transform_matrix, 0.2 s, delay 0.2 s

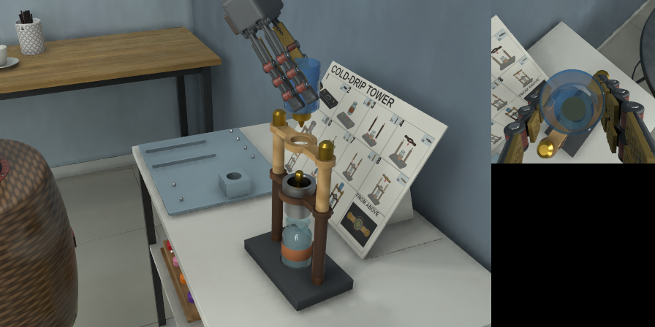R 557 -281 372, 36 -46 -81, -79 -61 -1, 55. Base. Camera 83 -908 664, 44 76 -48, 86 -51 -2
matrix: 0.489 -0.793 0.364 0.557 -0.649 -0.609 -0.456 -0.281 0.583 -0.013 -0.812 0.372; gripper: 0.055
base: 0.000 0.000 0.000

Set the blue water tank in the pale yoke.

matrix: 0.491 -0.798 0.349 0.557 -0.654 -0.602 -0.458 -0.282 0.576 -0.003 -0.817 0.353; gripper: 0.052
